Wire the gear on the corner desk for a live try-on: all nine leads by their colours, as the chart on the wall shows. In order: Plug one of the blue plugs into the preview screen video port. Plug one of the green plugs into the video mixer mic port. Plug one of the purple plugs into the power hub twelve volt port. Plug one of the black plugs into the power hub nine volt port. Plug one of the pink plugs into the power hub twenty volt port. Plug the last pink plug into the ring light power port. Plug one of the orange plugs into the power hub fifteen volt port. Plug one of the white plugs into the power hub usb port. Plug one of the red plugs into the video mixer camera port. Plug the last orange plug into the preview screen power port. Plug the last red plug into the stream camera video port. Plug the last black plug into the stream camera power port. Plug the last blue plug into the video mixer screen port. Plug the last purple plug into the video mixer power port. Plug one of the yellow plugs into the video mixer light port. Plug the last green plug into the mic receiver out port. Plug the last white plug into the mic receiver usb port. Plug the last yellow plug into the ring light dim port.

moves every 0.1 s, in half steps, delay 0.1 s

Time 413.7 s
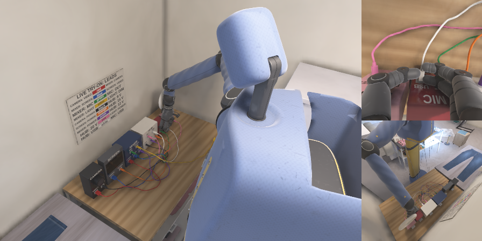C538 R488797610497600498452497412003t500485659i515509661m485513661e565642567

hold
R481498508502500500500
hold
hold
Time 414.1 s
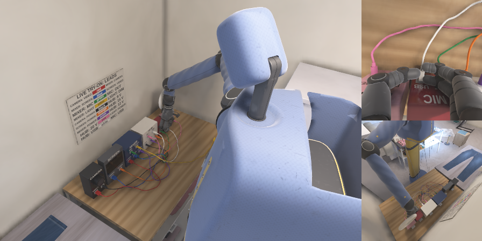C538 R488797610496600497452496412003t500485659i515509661m485513661e565642567

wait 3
R487498504t500521485i500482488m500481488
R494498501t500510493i500494494m500492494
R498498500t500496498i500508498m500504498
R500494498t500491500i500513499m500509499
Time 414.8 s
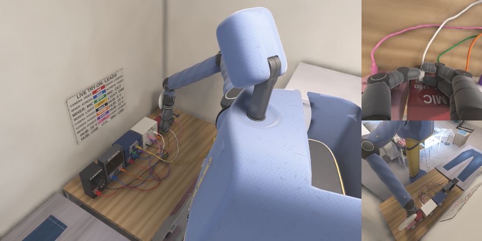C538 R488797610496600498452496413004t500485659i515510661m485513661e565642567

R507480493502504500500t500489501i500514500m500510500
R520466486502508500500i500509501m500509501
R543462479500518500500t500497501i500503501m500505501
R562468476500528500500m500500501
